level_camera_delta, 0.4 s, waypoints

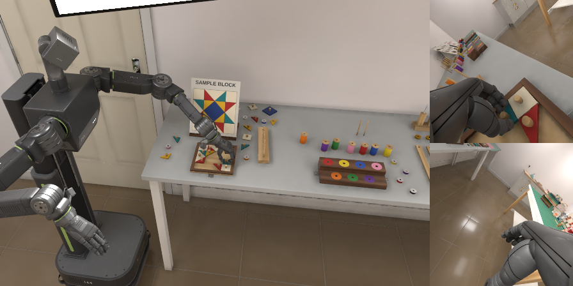R -389 980 678, 0 100 0, 93 0 -35, 81, tips 13 -10 103, 18 89 104, 3 90 105, -11 90 102, -24 88 86. L 39 1170 1248, 0 100 1, -98 0 17, 20, tips 13 -24 105, 20 -58 105, 6 -55 106, -8 -34 53, -18 -32 49. Base. Camera 1200, -1 65 76, 100 1 0

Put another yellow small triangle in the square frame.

R500500500500500500500t500500500 L485462503500495501498t500500500i500504501m500500500r500501502l500500500 B500500500
